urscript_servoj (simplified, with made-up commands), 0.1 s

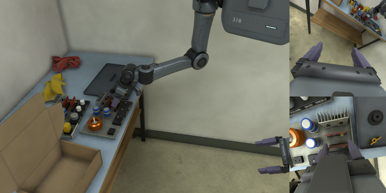R joints -4 0 28 96 39 -67 0, 364 -546 59, 17 -39 -90, -92 -40 0, 64. L joints 15 70 -57 108 -20 17 -124, 381 208 154, 29 -80 -52, -83 -48 29, 94. Torso joints 597. Base. Camera 1125 301 921, -61 -52 -60, -63 78 -4
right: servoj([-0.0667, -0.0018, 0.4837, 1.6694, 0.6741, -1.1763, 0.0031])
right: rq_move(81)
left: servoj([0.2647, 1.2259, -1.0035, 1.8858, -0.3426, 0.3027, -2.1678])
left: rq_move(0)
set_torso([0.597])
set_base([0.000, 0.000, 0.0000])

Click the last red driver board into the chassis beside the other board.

right: servoj([-0.0631, 0.0096, 0.4777, 1.6673, 0.6863, -1.2050, -0.0031])
right: rq_move(40)
left: servoj([0.2644, 1.2240, -1.0043, 1.8835, -0.3423, 0.3032, -2.1696])
set_torso([0.598])
set_base([0.000, 0.000, 0.0004])
